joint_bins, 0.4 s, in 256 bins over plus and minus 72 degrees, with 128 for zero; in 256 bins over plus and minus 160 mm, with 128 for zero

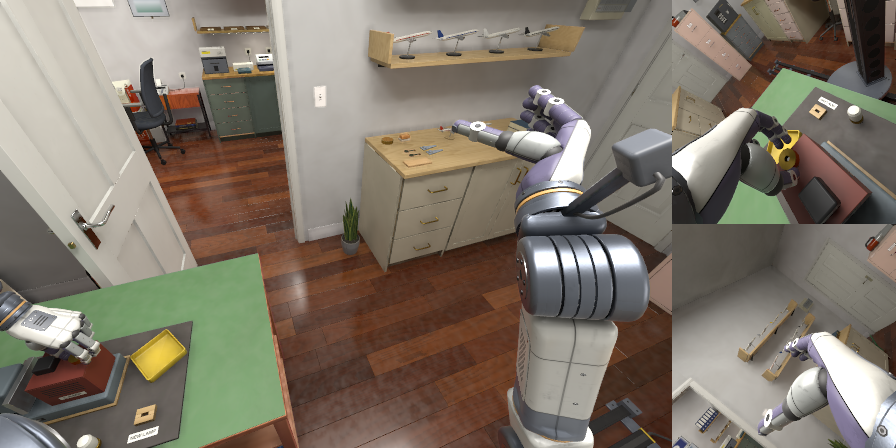R joints 37 1 -24 135 -19 -69 105, 540 -68 665, 73 66 17, 63 -75 20, 96, tips 15 -12 123, 21 106 124, 4 106 125, -13 107 122, -28 104 102. L joints -22 59 38 57 91 -104 -120, 237 663 160, 0 0 -100, -27 96 0, 35, tips 15 -21 124, 23 -72 125, 7 -71 125, -10 -40 66, -22 -39 60. Torso joints 895. Base. Camera 132 26 778, 74 23 -63, 30 -96 0

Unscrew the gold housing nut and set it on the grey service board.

128 128 128 128 128 128 128 255 128 128 128 128 128 128 128 128 128 128 128 128 128 128 128 141 137 101 122 124 119 91 93 128 128 128 128 128 128 128 128 128 128 128 128 128 128 128 128 128 128 128
